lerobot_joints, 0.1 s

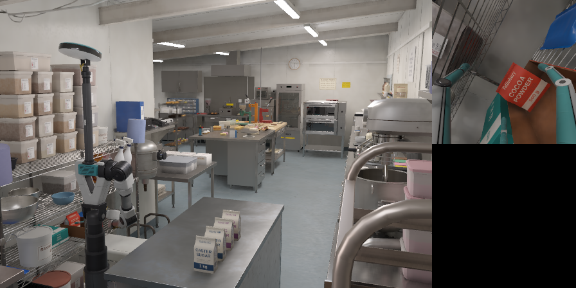R joints 20 -4 -60 57 -56 38 -116, 391 406 163, -1 100 -7, 0 -7 -100, 175, tips 0 -96 199, 83 48 199, -83 48 200. Torso joints 396. Base. Camera -2092 -1595 1199, 93 34 -16, 34 -94 0
{"j1.pos": 20.2, "j2.pos": -4.0, "j3.pos": -60.5, "j4.pos": 57.3, "j5.pos": -56.1, "j6.pos": 38.3, "j7.pos": -116.1, "grip.pos": 100, "thumb_x.pos": 0.0, "thumb_y.pos": -96.0, "thumb_z.pos": 199.3, "index_x.pos": 82.8, "index_y.pos": 47.9, "index_z.pos": 199.3, "middle_x.pos": -83.2, "middle_y.pos": 47.7, "middle_z.pos": 199.6, "t1.pos": 396.2, "forward.pos": 0.0, "left.pos": 0.0, "turn_left.pos": 0.0}

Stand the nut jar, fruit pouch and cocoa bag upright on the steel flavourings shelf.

{"j1.pos": 21.2, "j2.pos": -9.7, "j3.pos": -60.6, "j4.pos": 50.7, "j5.pos": -55.7, "j6.pos": 37.5, "j7.pos": -118.5, "grip.pos": 100, "thumb_x.pos": 0.0, "thumb_y.pos": -96.0, "thumb_z.pos": 199.3, "index_x.pos": 82.7, "index_y.pos": 48.0, "index_z.pos": 199.4, "middle_x.pos": -83.2, "middle_y.pos": 47.6, "middle_z.pos": 199.7, "t1.pos": 396.2, "forward.pos": 0.0, "left.pos": 0.1, "turn_left.pos": 0.0}
